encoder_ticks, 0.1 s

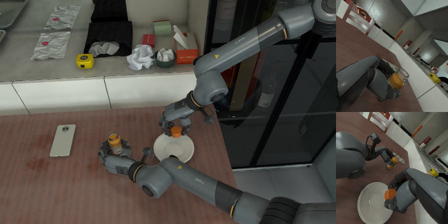R joints 95 18 -113 59 -84 27 -147, 618 126 875, -1 -1 -100, 83 56 -1, 29, tips 17 21 123, 25 65 124, 6 68 124, -14 61 121. L joints 25 2 11 54 -3 1 83, 763 281 836, 80 -55 -25, -57 -82 0, 35, tips 17 -17 124, 25 -69 125, 6 -69 124, -14 -65 121. Torso joints 678. Camera 290 537 1542, 45 -51 -73, -76 -65 -1
3131,2249,766,2716,1094,2350,373,29,17,21,123,25,65,124,6,68,124,-14,61,121,2329,2066,2172,2663,2016,2056,2987,35,17,-17,124,25,-69,125,6,-69,124,-14,-65,121,678

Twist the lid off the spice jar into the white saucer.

3083,2208,760,2652,1083,2327,359,14,20,52,114,24,49,118,6,55,119,-13,61,121,2395,2032,2283,2585,1989,2082,2923,21,21,-52,113,24,-50,119,6,-57,120,-15,-62,120,678
